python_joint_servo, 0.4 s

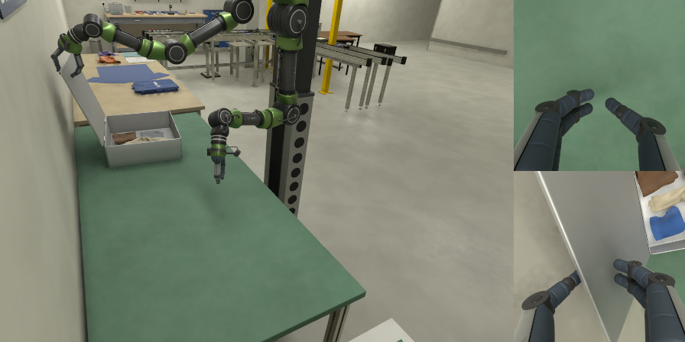R joints 0 56 60 -21 -58 -158, 876 -277 451, 33 -13 -93, -87 33 -36, 41, tips 0 -30 146, 12 28 147, -12 28 147. L joints 9 -12 114 -31 -76 -129, 419 332 137, 0 0 -100, 50 87 0, 16, tips 0 17 146, 12 -16 147, -12 -16 147. Torso joints 758. Base. Camera 812 1345 817, -42 -75 -51, -88 46 4
right.servo_j([0.007, 0.974, 1.051, -0.363, -1.019, -2.766])
right.gripper.move(0.041)
right.move_thumb(0.000, -0.030, 0.146)
right.move_index(0.012, 0.028, 0.147)
right.move_middle(-0.012, 0.028, 0.147)
left.servo_j([0.164, -0.202, 1.988, -0.539, -1.330, -2.249])
left.gripper.move(0.016)
left.move_thumb(0.000, 0.017, 0.146)
left.move_index(0.012, -0.016, 0.147)
left.move_middle(-0.012, -0.016, 0.147)
torso.move(0.758)
base.move(0.000, 0.000, 0.000)

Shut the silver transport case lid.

right.servo_j([0.001, 0.901, 1.188, -0.373, -1.060, -2.773])
right.gripper.move(0.040)
right.move_thumb(0.000, -0.029, 0.146)
right.move_index(0.012, 0.027, 0.147)
right.move_middle(-0.012, 0.027, 0.147)
